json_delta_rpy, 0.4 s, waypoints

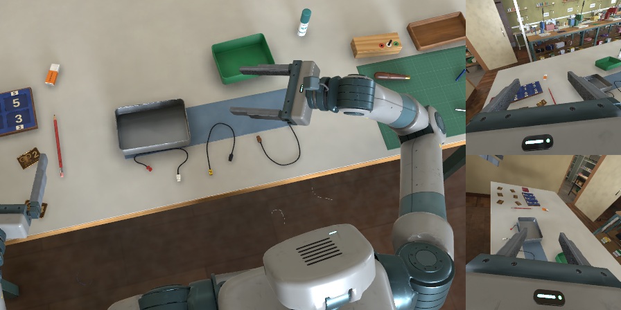R 534 25 1057, 40 79 -45, 91 -37 17, 85. L 428 522 1086, 95 -13 -30, -14 -99 -1, 128. Camera -27 191 2118, 36 -11 -93, -17 -98 5

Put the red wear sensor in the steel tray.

{"right": {"position": {"x": -44.3, "y": 111.4, "z": -61.6}, "rotation": {"roll": -7.7, "pitch": 9.4, "yaw": -14.9}, "grip": 0.50}, "left": {"position": {"x": -0.1, "y": 0.1, "z": 0.1}, "rotation": {"roll": 0.1, "pitch": -0.1, "yaw": -0.1}}}
